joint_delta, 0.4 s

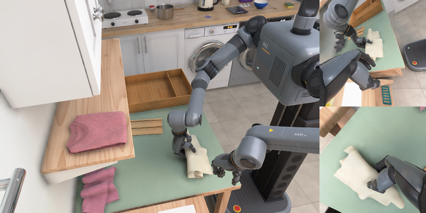R joints 52 10 -63 74 57 -91 65, 470 85 860, -70 -1 -71, 71 2 -70, 14, tips 17 31 124, 25 62 124, 6 61 124, -14 59 122. L joints 12 104 -34 135 96 -41 -27, 393 296 962, -10 19 -98, -43 88 21, 43, tips 17 -17 124, 26 -77 125, 6 -76 125, -13 -40 67. Torso joints 735. Base. Camera 681 720 1699, -9 -76 -64, -99 16 -5

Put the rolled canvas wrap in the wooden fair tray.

R484532487586447501547486t501513496i499493498m500497499r500497499 L500500500500500500500499t500500500i500500500m500500500r500500500 B500500500
